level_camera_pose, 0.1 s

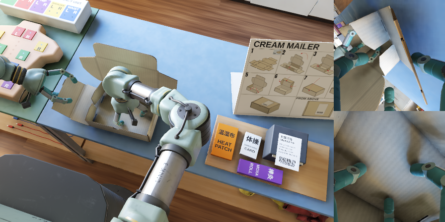R -137 905 387, 0 100 1, -100 0 10, 74, tips 0 -48 146, 39 21 145, -37 21 145. L -350 836 440, 81 58 -7, -57 82 5, 74, tips 0 46 146, 39 -22 147, -39 -22 147. Base. Camera 921, 1 92 40, 100 -1 0
R466726347500600501400500510074t500500500i500500500m500500500 L412709360581558493443582505074t500500500i500500500m500500500 B500500500

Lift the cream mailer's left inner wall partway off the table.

R466730346500600500400500510082t500499501i503503503m495504502 L420698357586550488451587507073t500499500
